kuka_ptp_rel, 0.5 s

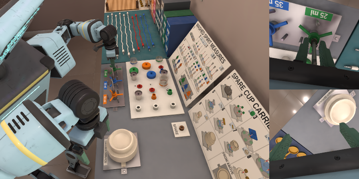R joints 141 14 -90 85 -69 97 -108, 497 -22 237, 0 0 -100, 0 100 0, 110. L joints -47 58 82 131 87 -98 39, 226 529 68, -1 0 -100, -49 87 0, 24. Torso joints 374. Base. Camera 737 -219 755, -31 63 -71, 91 41 -4

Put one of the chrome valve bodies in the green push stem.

R: PTP_REL {A1 -0.03, A2 -0.07, A3 -0.02, A4 -0.13, A5 -0.01, A6 0.01, A7 -0.07}
L: PTP_REL {A1 3.32, A2 5.04, A3 11.13, A4 -3.13, A5 8.43, A6 -11.53, A7 0.85}
